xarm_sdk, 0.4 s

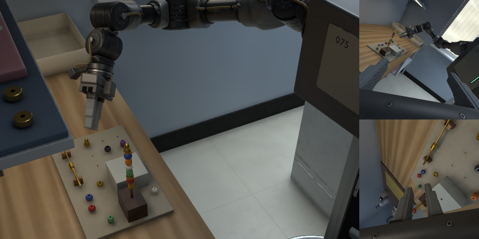R 577 -418 148, 51 54 -67, -54 -40 -74, 22. L 352 246 335, 12 -99 -12, -93 -15 34, 110. Camera 915 523 972, -42 -65 -64, -84 54 0
right.set_servo_cartesian([577.4, -417.7, 148.5, -132.3, 5.0, -47.9])
right.set_gripper_position(166)
left.set_servo_cartesian([351.7, 245.7, 335.2, 109.4, -69.2, -11.3])
left.set_gripper_position(850)

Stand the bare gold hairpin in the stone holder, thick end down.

right.set_servo_cartesian([602.3, -421.6, 127.8, -141.8, 17.3, -60.4])
left.set_servo_cartesian([351.5, 245.7, 335.3, 109.3, -69.2, -11.2])
